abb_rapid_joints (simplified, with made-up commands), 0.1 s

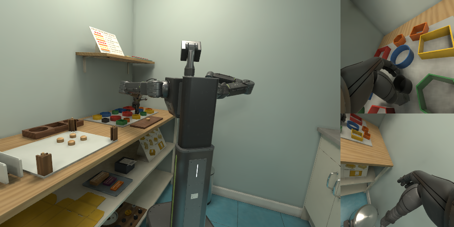R joints 146 84 -126 138 79 -78 54, 406 -288 225, 0 0 -100, 100 0 0, 81, tips 13 -10 103, 18 89 104, 3 90 105, -11 90 102, -24 88 86. L joints 86 34 -102 67 65 -47 47, 695 219 39, 1 0 -100, -100 -1 -1, 52, tips 13 -7 104, 20 -72 106, 5 -72 105, -9 -34 56, -18 -33 50. Torso joints 729. Base. Camera -1004 483 406, 92 -33 -22, -32 -95 6
T_ROB_R: MoveAbsJ [146.5,84.3,-125.9,137.9,78.8,-77.5,54.3], v10, fine, tool0;
T_ROB_R: g_MoveTo 80.6;
T_ROB_R: Set_thumb [12.5,-10.4,103.3];
T_ROB_R: Set_index [17.8,89.0,104.3];
T_ROB_R: Set_middle [3.3,89.6,105.3];
T_ROB_R: Set_ring [-10.6,89.9,102.2];
T_ROB_R: Set_little [-23.7,87.9,85.8];
T_ROB_L: MoveAbsJ [86.3,34.0,-101.8,66.6,65.2,-46.6,47.3], v10, fine, tool0;
T_ROB_L: g_MoveTo 52.5;
T_ROB_L: Set_thumb [12.6,-6.8,104.5];
T_ROB_L: Set_index [19.7,-72.0,105.5];
T_ROB_L: Set_middle [5.3,-71.8,105.3];
T_ROB_L: Set_ring [-8.7,-33.6,55.8];
T_ROB_L: Set_little [-18.4,-32.6,50.3];
Set_torso [728.6];
Set_base [0.0,0.0,0.0];

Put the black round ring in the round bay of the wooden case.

T_ROB_L: MoveAbsJ [86.2,34.0,-101.9,66.7,65.0,-46.6,47.5], v10, fine, tool0;
T_ROB_L: g_MoveTo 49.6;
T_ROB_L: Set_thumb [12.6,-9.8,104.5];
T_ROB_L: Set_index [19.7,-70.0,105.5];
T_ROB_L: Set_middle [5.3,-68.8,105.3];
T_ROB_L: Set_ring [-8.8,-33.6,55.6];
T_ROB_L: Set_little [-18.2,-32.6,50.3];
